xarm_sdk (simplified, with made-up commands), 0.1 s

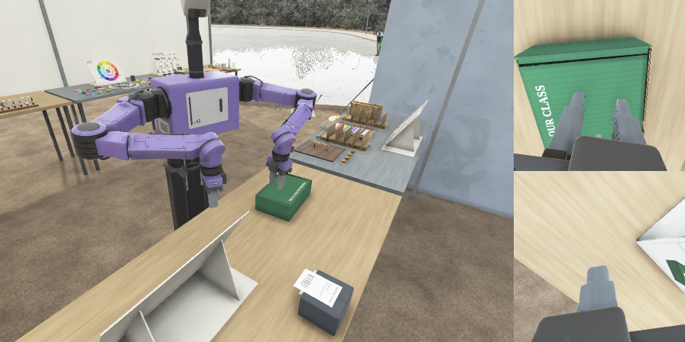R 447 -200 953, 0 0 -100, 94 -35 0, 0. L 444 109 910, -9 -1 -100, -99 -8 9, 32. Base. Camera 1123 -617 1514, -65 59 -48, 66 75 3
right.set_servo_cartesian([447.1, -200.2, 952.6, 180.0, -0.2, 69.7])
right.set_gripper_position(0)
left.set_servo_cartesian([443.8, 109.3, 909.7, 175.0, 0.0, -85.6])
left.set_gripper_position(291)
base.move(0.0, 0.0, 0.0)

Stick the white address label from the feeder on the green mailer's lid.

right.set_servo_cartesian([447.0, -201.3, 952.5, 180.0, -0.2, 69.7])
left.set_servo_cartesian([443.9, 108.4, 909.5, 175.0, 0.1, -85.6])
base.move(21.6, -1.2, -6.8)
